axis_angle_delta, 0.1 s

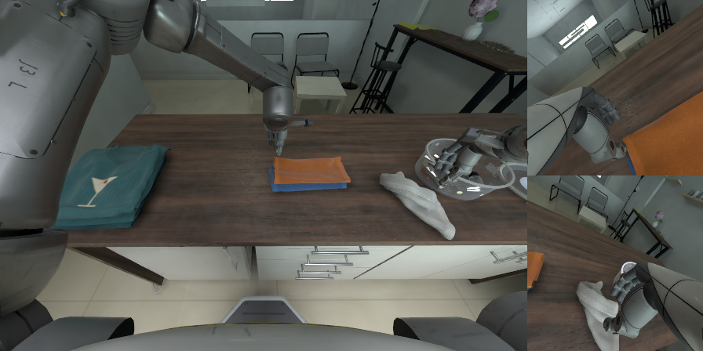R 443 -475 1035, 0 0 -100, 86 -51 0, 41, tips 14 22 134, 25 79 135, 7 80 135, -11 80 132. L 645 -57 954, -3 -3 -100, -100 -3 3, 42, tips 14 -22 134, 25 -80 135, 7 -80 135, -11 -80 131. Base. Head 0 49. Camera 133 -3 1380, 66 0 -75, 0 -100 0

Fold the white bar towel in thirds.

right position: -2.5 -1.5 -0.2; rotation: 0.03 0.08 -1.00 3.0; gripper: 4.2; thumb: 0.0 0.0 0.0; index: 0.0 0.0 0.0; middle: 0.0 0.0 0.0; ring: 0.0 0.0 0.0
left position: 0.0 0.0 0.0; gripper: 4.2; thumb: 0.0 0.1 0.0; index: -0.1 0.0 0.0; middle: 0.0 -0.1 0.0; ring: 0.0 0.0 0.0
base: 0.0 0.0 0.0
head: 0.1 0.0
